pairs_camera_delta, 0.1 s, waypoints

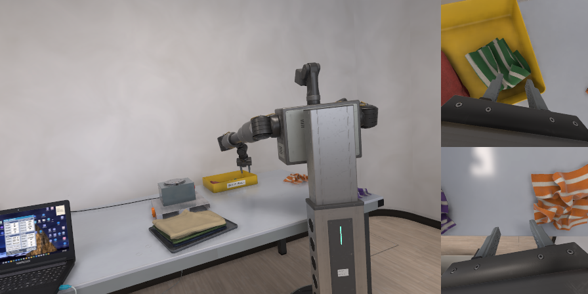R 661 145 1823, 11 99 12, -56 -4 83, 62. L 195 189 1991, 17 82 55, 98 -9 -17, 47. Base. Camera 545, -11 -99 -12

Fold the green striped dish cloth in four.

R: position x=+0 y=+0 z=+0 rotation rx=-0.3 ry=+0.6 rz=-0.3 | L: position x=+0 y=+4 z=+2 rotation rx=-0.3 ry=-0.4 rz=-0.4 | base forward=+0 left=+0 turn_left=+0.0
